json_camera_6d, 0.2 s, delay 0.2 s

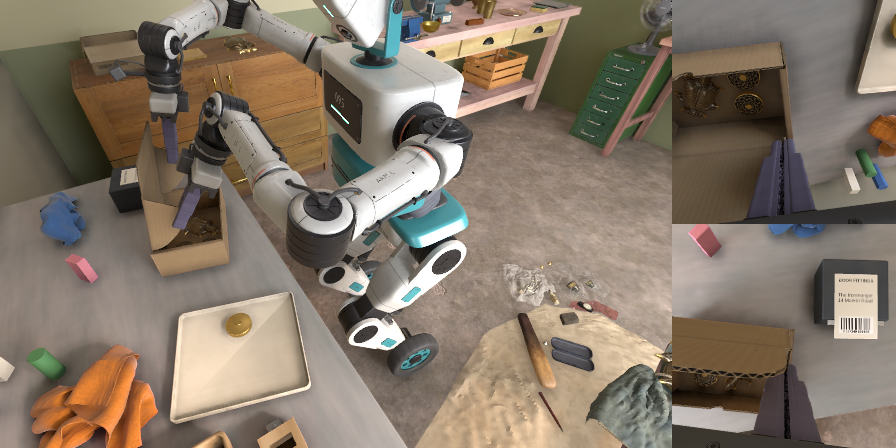R -395 -163 850, -18 76 62, -24 -65 72, 2. L -324 -7 729, -52 73 44, 30 65 -70, 2. Base. Camera 1374, -1 -74 -67
{"right": {"position": [-0.395, -0.163, 0.850], "rotation": [-0.954, 0.015, -0.300, -0.238, -0.648, 0.724], "gripper": 0.002}, "left": {"position": [-0.324, -0.007, 0.729], "rotation": [0.797, 0.230, 0.558, 0.305, 0.645, -0.701], "gripper": 0.002}, "base": [0.000, 0.000, 0.000]}

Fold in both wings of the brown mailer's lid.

{"right": {"position": [-0.368, -0.151, 0.871], "rotation": [-0.859, -0.216, -0.464, -0.234, -0.641, 0.731], "gripper": 0.000}, "left": {"position": [-0.309, 0.010, 0.750], "rotation": [0.606, 0.430, 0.669, 0.301, 0.654, -0.694], "gripper": 0.000}, "base": [0.000, 0.000, 0.000]}
